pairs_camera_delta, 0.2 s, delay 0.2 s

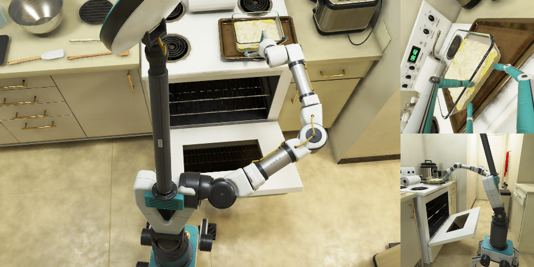R 280 -432 1718, -7 -44 89, 6 89 44, 100, tips 0 12 184, 64 46 199, -64 46 198. Base. Camera 2298, -1 -47 -88

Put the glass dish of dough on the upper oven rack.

position x=-2 y=-15 z=-39 rotation rx=+3.2 ry=-0.3 rz=+0.3 grip=-15 thumb thumb_x=+0 thumb_y=+27 thumb_z=-23 index index_x=-15 index_y=-32 index_z=+2 middle middle_x=+12 middle_y=-31 middle_z=+3 | base forward=+0 left=+0 turn_left=+0.0
